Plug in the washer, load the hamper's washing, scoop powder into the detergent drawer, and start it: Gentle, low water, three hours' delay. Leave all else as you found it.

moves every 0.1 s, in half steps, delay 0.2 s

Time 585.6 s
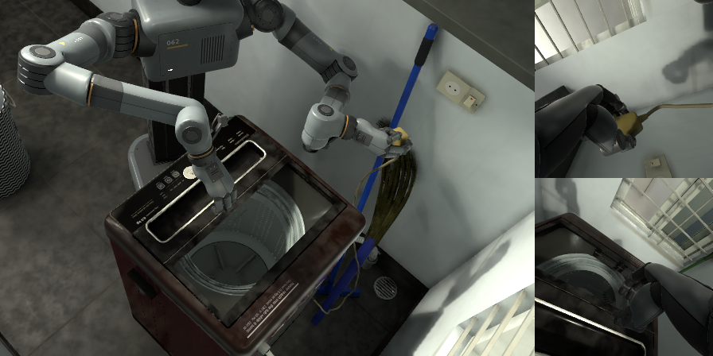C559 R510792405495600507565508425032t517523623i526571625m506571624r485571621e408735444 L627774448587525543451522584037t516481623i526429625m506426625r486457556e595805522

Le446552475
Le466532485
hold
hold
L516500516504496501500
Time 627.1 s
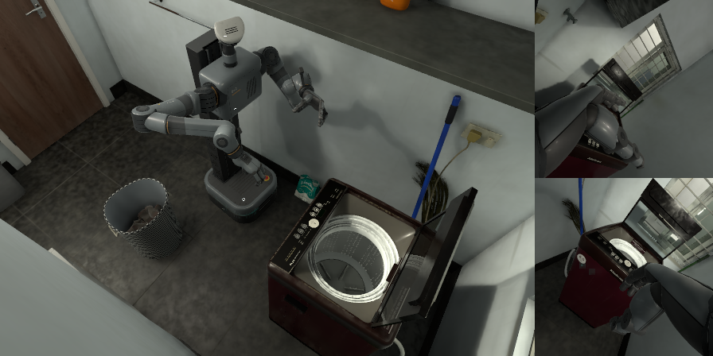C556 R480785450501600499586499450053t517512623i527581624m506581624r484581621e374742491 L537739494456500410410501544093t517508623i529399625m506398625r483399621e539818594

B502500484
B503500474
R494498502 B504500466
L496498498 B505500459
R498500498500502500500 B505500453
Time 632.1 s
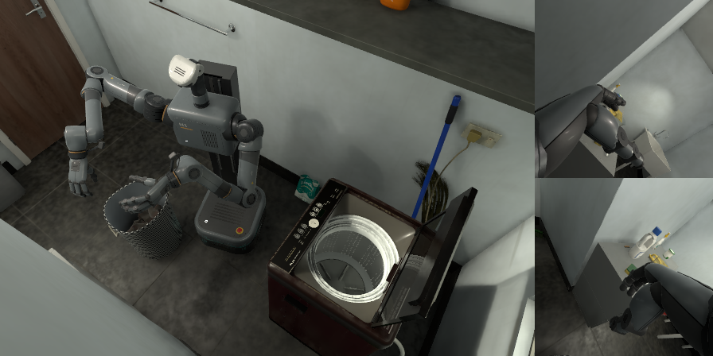C556 R316785438500600499489499401053t517512623i527581624m506581624r484581621e309742553 L379739404400500504504500600093t517508623i529399625m506398625r483399621e471818444

hold
R494526502502506500500t500499500i500501500m500501500r500501500 B500500500
R486552508506514498500t500498500i500503500m500503500r500503500
R480578515508520498500
R479592517510524498500t500498500
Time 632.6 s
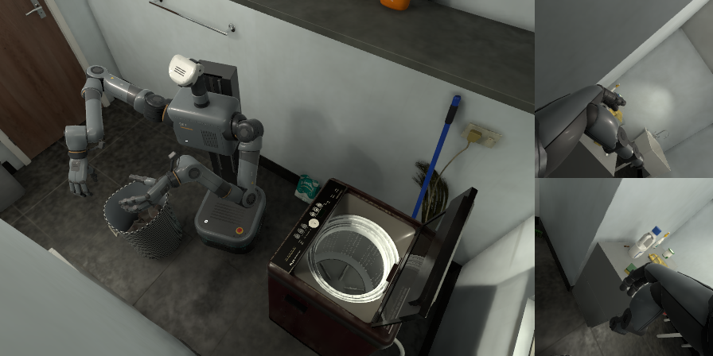C556 R315789439500600500486500401053t517512623i527581624m506582624r484582621e309742553 L379739404400500504504500600093t517508623i529399625m506398625r483399621e471818444

R479600519510526498500t500497500i500502500m500502500r500502500
R477600521510528498500r500502500
R479598525510528498500t500497500i500503500m500502500r500503500
R479596529508526498500
R479596533506526498500t500497500i500503500m500503500r500502500
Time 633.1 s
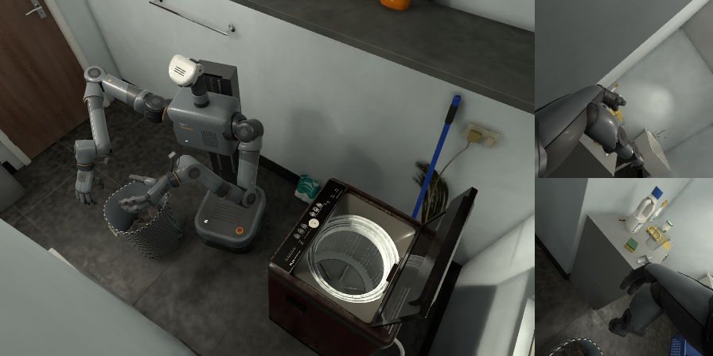C556 R309814444504599509463510407060t517508623i527585624m506585624r484585621e308742550 L379739404400500504504500600093t517508623i529399625m506398625r483399621e471818444

R479596535506526498500t500498500
R479594541506526498500t500497500i500502500m500503500r500503500
R479590545506526498500
R480588551504526498500t500497500i500503500m500503500r500503500
R478584557504526498500i500502500
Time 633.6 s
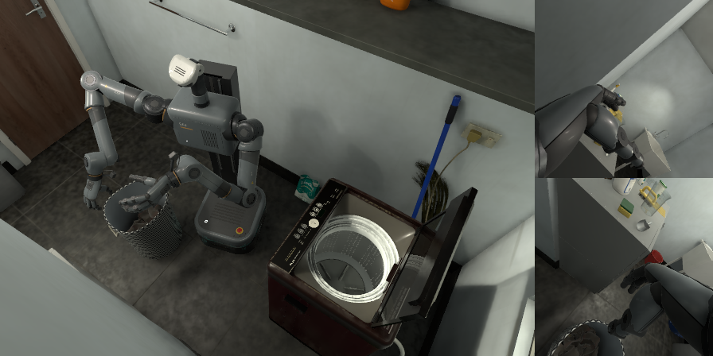C556 R303840454509599514442517420067t517505623i527588625m506589624r484589621e306744546 L379739404400500504504500600093t517508623i529399625m506398625r483399621e471818444

R480580563502526498500t500497500i500503500m500503500r500502500
R478576567502526498500r500502500
R478570575502526496500t500497500i500503500m500502500r500503500
R479562581500526496500
R479550585500526496500t500497500i500502500m500503500r500503500
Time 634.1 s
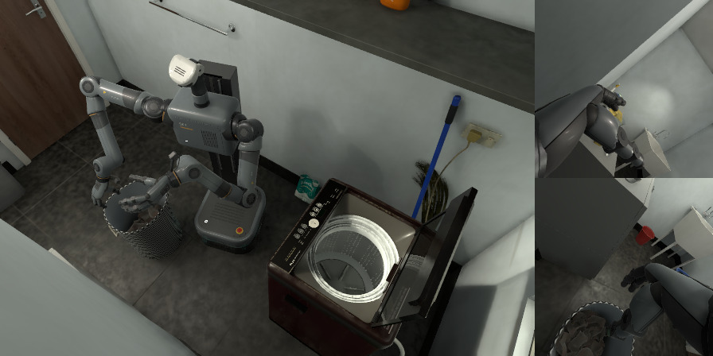C556 R298861471514598514425520437075t517501623i528592625m506592624r483592621e305747545 L379739404400500504504501600093t517508623i529399625m506398625r483399621e471818444

R481538583500522496500i500502500
R482524575498518496500t500498500i500503500m500503500r500503500
R486514562498516496500i500502500
R493506536r500501500
R498502512
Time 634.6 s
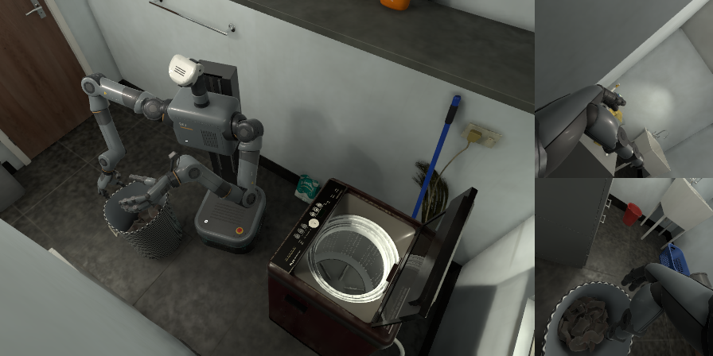C556 R293872492520597510415523453082t516498623i528596625m506596624r483596621e307745550 L378739404400500504504501600093t517508623i529399625m506398625r483399621e471818444

hold
hold
hold
R500504500 L500502502
R500510500e500512500 L500510500e500510500
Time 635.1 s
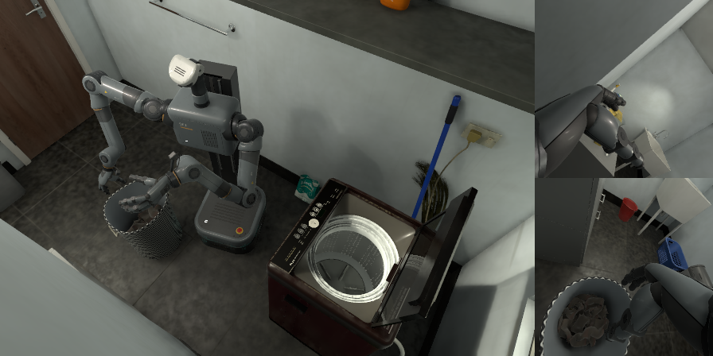C556 R292872495521597509414523455083t516497623i528596625m506597624r483597621e307745551 L378739404400500504504500600093t517508623i529399625m506398625r483399621e471818444

R500518500e500520502 L500518500e500518498
R500524498e502526502 L500526498e500526498
R500530500e500532500 L500530500e498532498
R500538500e500538500 L500538500e498538500
R500544500e498544498 L500542500e500544502
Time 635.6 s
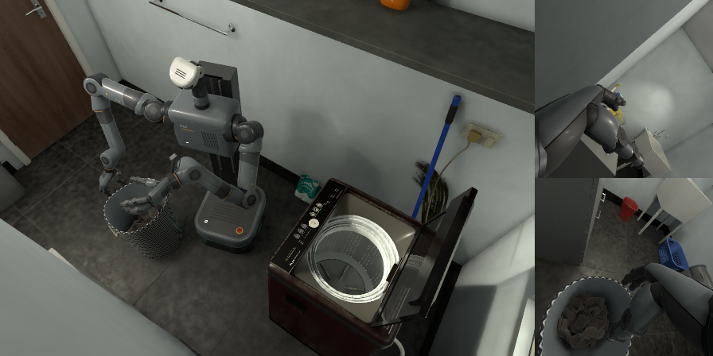C556 R292877494521597509414523455083t516497623i528596625m506597624r483597621e307751550 L378744404400500504504500600093t517508623i529399625m506398625r483399621e471824444

R500550498e496546494 L500550500e504548506
R502550500e496546494 L500550500e504548506
R502546500e498544496 L502546500e502544504
R500542500e500542500 L502542502e500542502
R500540500e500542500 L500540502e500542500
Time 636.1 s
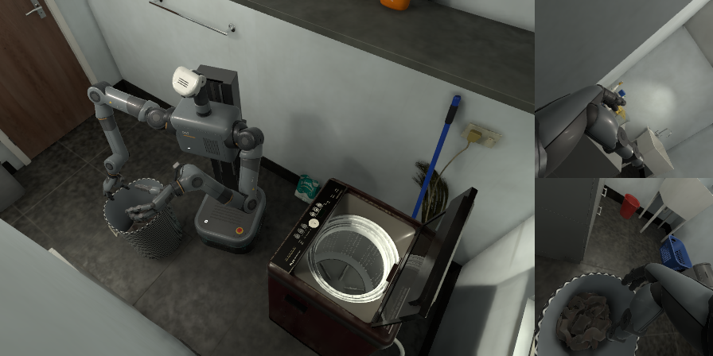C556 R292890494521597509414523455083t516497623i528596625m506597624r483597621e306763549 L378756404400500504504501600093t517508623i529399625m506398625r483399621e472836445

R500536500e502538502 L500538500e500538498
R500538502e500538500 L500540500e500540498
R500542500e500542500 L500542500e500542500
R502542502e500542502 L500540500e500542498
R500540498e500542500 L500542500e500542500
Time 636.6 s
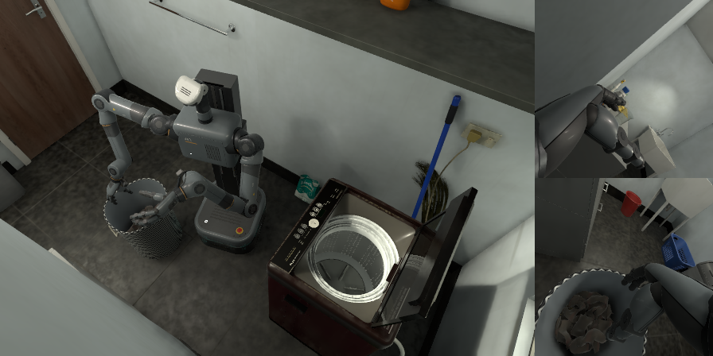C556 R292901495521597509414523455083t516497623i528596625m506597624r483597621e306774549 L379767404400500504504501600093t517508623i529399625m506398625r483399621e472847445

R500540502e500542500 L500542500e500542500
R500544500e500544498 L500542500e500542500
R500542500e500544500 L500540500e500542500
R500540500e500542500 L500540500e500540500
R500538500e500540500 L502540500e500540500
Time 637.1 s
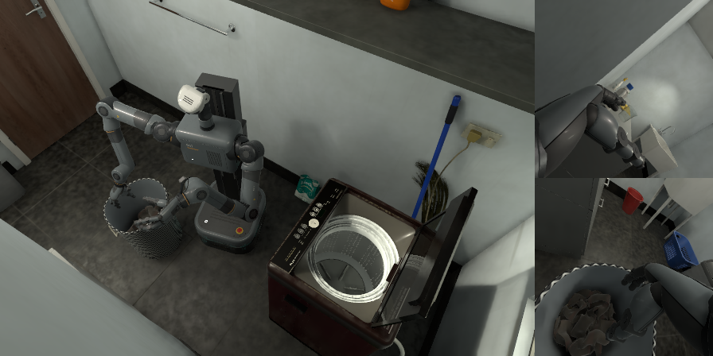C556 R292912495521597509414523455083t516497623i528596625m506597624r483597621e306785549 L378779404400500504504501600093t517508623i529399625m506398625r483399621e472858445

R500538500e500540500 L502540500e500540500
R500538500e500540500 L500538500e500540498
R500538500e500540502 L500538500e500538498
R502542502e500542500 L500542500e500542500
R500542498e500542500 L500542500e500542500
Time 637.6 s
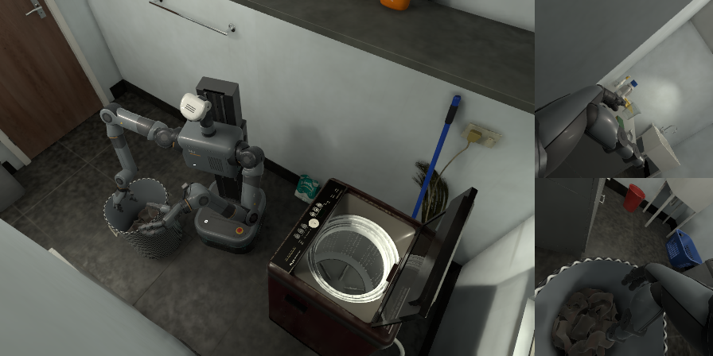C556 R292923494521597509414523455083t516497623i528596625m506597624r483597621e306796549 L378789404400500504504501600093t517508623i529399625m506398625r483399621e472869445

R500544500e500544498 L500542500e500542500
R500540500e500540500 L500540500e500540500
R500540500e500540500 L500540500e500540500
R500540500e500542500 L502542500e500542500
R500542500e500542500 L500542500e500542500
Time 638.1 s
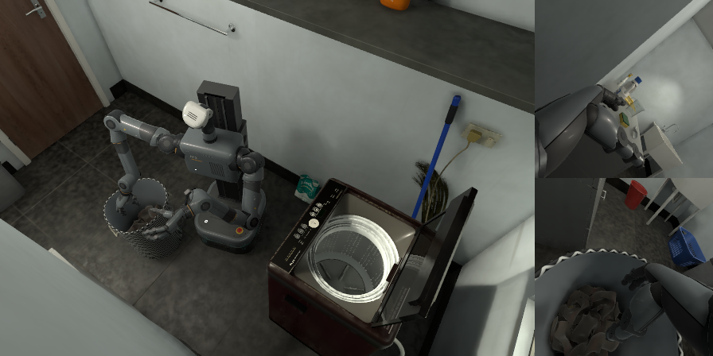C556 R292934494521597509414523455083t516497623i528596625m506597624r483597621e306807549 L378801404400500504504501600093t517508623i529399625m506398625r483399621e472880445

R500540500e500540502 L500540500e500540500
R500538500e500540502 L500538500e498538498
R500538500e500540502 L500538500e500540498
R500542502e500542500 L500542500e500542500
R500542500e500542498 L500542500e500542502
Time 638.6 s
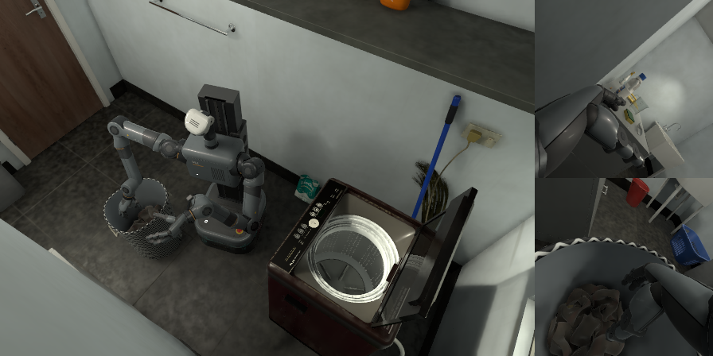C556 R292945494521597509414523455083t516497623i528596625m506597624r483597621e306818550 L378812404400500504504501600093t517508623i529399625m506398625r483399621e472891445

R500540500e500540500 L500540500e500540500
R500538500e500540500 L502540502e500540500
R500536500e502538502 L502538500e500540498
R502532500e504536506 L500530500e496536494
R500524500e504530508 L500524500e496528492
